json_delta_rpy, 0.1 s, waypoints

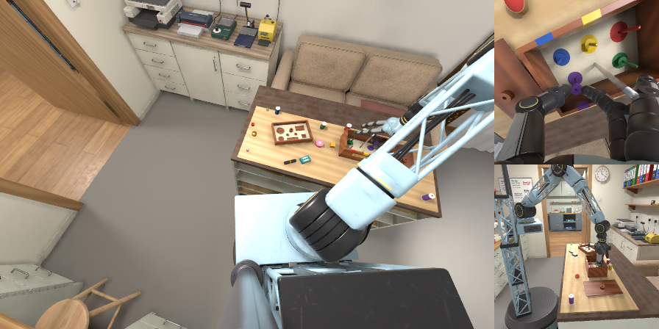R 513 -536 95, 4 5 -100, 71 70 7, 17, tips 0 -22 176, 30 112 168, 0 19 178, -30 111 168. Camera 1 200 951, 43 -2 -90, -5 -100 0

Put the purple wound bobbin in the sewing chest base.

{"arm": {"position": {"x": -1.1, "y": -0.3, "z": 1.8}, "rotation": {"roll": -0.2, "pitch": -0.2, "yaw": 0.2}, "thumb": {"thumb_x": 0.0, "thumb_y": -1.0, "thumb_z": 0.0}, "index": {"index_x": 0.0, "index_y": 0.8, "index_z": 0.1}, "middle": {"middle_x": 0.0, "middle_y": 1.0, "middle_z": 0.0}, "ring": {"ring_x": 0.0, "ring_y": -0.3, "ring_z": 0.2}}}
